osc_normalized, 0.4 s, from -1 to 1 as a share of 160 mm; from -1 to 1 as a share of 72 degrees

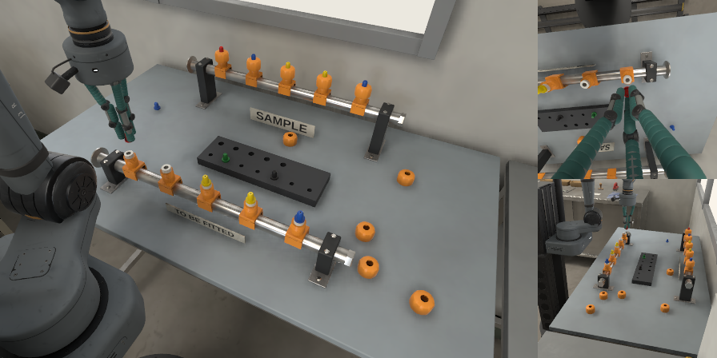R 391 132 155, 0 1 -100, -58 81 1, 11. Base. Camera -2 -379 600, 64 30 -71, 43 -90 1

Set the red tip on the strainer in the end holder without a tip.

[-0.069, 0.010, -0.116, -0.003, 0.006, 0.000, 0.86, 0.000, 0.000, 0.000]
